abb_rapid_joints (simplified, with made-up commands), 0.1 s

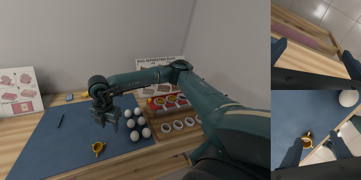R joints 89 31 -90 114 -90 90 134, 382 -78 131, -1 -1 -100, -78 -63 1, 54. L joints 47 102 -40 114 101 -94 15, 314 475 207, 0 0 -100, 0 100 0, 110. Torso joints 387. Base. Head -31 35. Camera 105 -44 511, 70 -41 -58, -51 -86 0
T_ROB_R: MoveAbsJ [89.5,31.2,-89.9,113.8,-89.8,90.5,133.5], v10, fine, tool0;
T_ROB_R: g_MoveTo 54.1;
T_ROB_L: MoveAbsJ [47.4,102.4,-39.6,113.6,100.9,-94.3,15.4], v10, fine, tool0;
T_ROB_L: g_MoveTo 110.0;
Set_torso [386.5];
Set_base [0.0,0.0,0.0];
Set_head [-30.5,35.4];

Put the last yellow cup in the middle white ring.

T_ROB_R: MoveAbsJ [87.4,22.6,-91.1,108.5,-92.6,88.7,136.4], v400, fine, tool0;
T_ROB_L: MoveAbsJ [47.4,102.4,-39.7,113.5,101.0,-94.3,15.4], v10, fine, tool0;
Set_base [0.0,0.1,0.0];
